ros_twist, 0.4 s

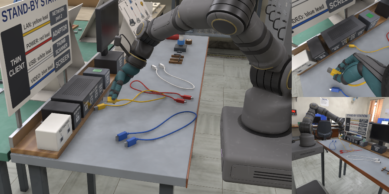R 499 10 101, 18 77 -61, 44 -62 -65, 8, tips 12 28 105, 17 48 106, 4 50 105. Base. Camera 253 924 552, 14 -89 -43, -99 -17 2

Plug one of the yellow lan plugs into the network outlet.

twist: {linear: {x: -0.007, y: 0.098, z: -0.011}, angular: {x: 0.57, y: 0.31, z: -0.31}}
gripper: {position: 0.000}
thumb: {thumb_x: 0.000, thumb_y: 0.000, thumb_z: 0.000}
index: {index_x: 0.000, index_y: 0.000, index_z: 0.000}
middle: {middle_x: 0.000, middle_y: 0.000, middle_z: 0.000}
cmd_vel: {linear: {x: 0.000, y: 0.000}, angular: {z: 0.000}}
